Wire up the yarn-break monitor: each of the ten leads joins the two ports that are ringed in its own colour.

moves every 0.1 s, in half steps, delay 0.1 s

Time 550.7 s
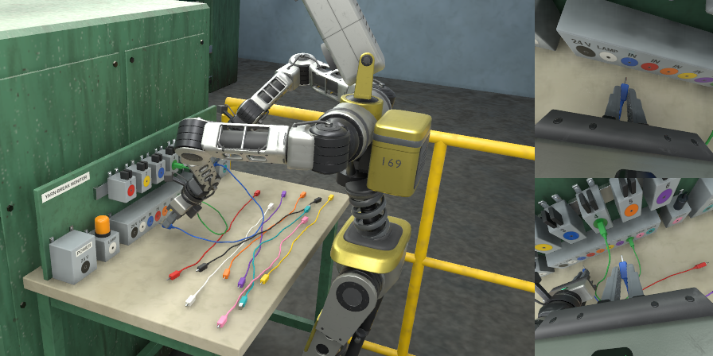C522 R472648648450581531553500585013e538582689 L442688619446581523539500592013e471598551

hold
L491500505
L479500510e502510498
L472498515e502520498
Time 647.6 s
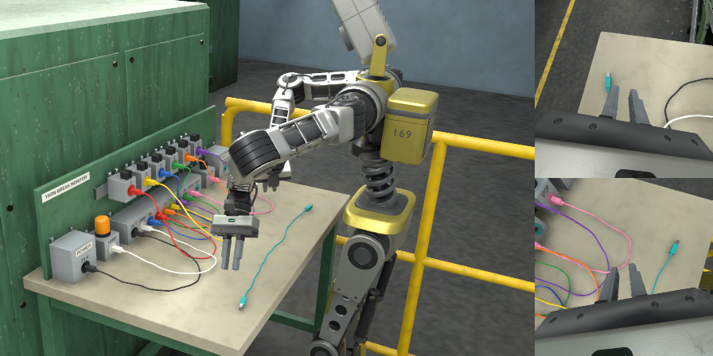C522 R522675659507581558599488504019e531600692 L495681543500579438407522528019e505595520

R600538545500564484500e523526558 L532530458499472492500
R591538542498558484500 L519520476499482494500
R579534540496550486500 L509508491
R562530533497540490500
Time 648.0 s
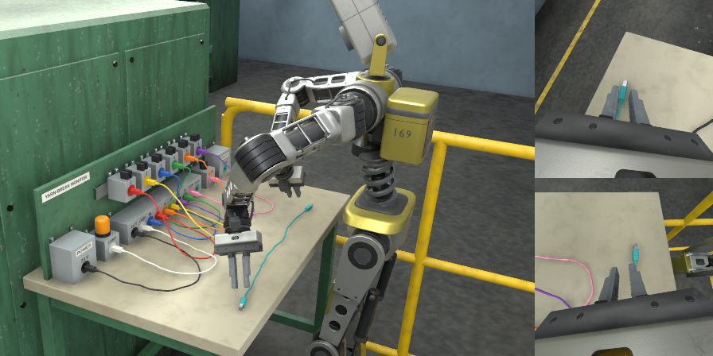C522 R542683669539579547590478463019e537606705 L500686537512578438405526515019e507595519

R547524525497528492500
R528516517498518496500 L498500500
R513508507
hold
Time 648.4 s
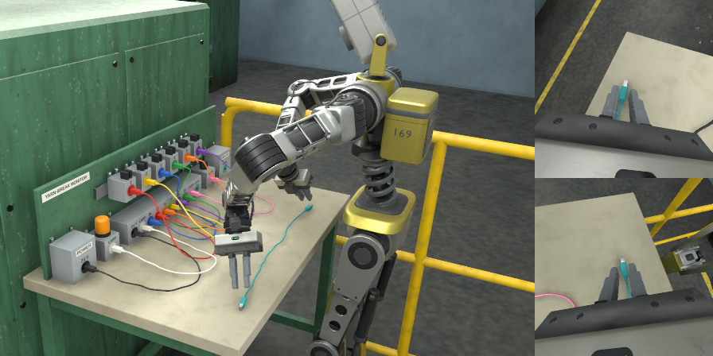C522 R549686673548578539583474450019e542609712 L500686537512578438405526515019e507595518

hold
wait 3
L498500502
L496500502
hold
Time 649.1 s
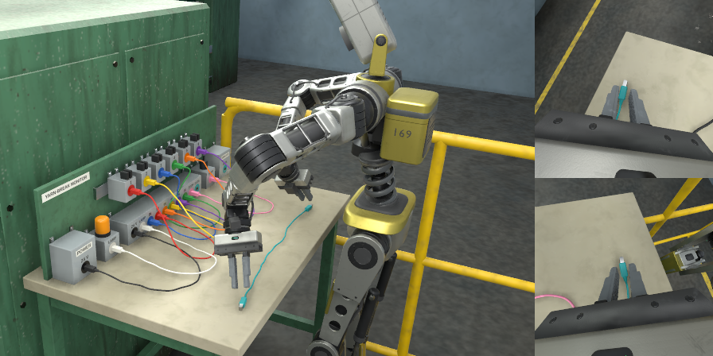C522 R549686673548578539583474450019e542609711 L500686537512578438405526515019e507595519

hold
hold
R498510502502502500500 L502514498e504512498
R499522506 L502528496500502500500e502518500
R499526506 L502532496500502500500e498518504
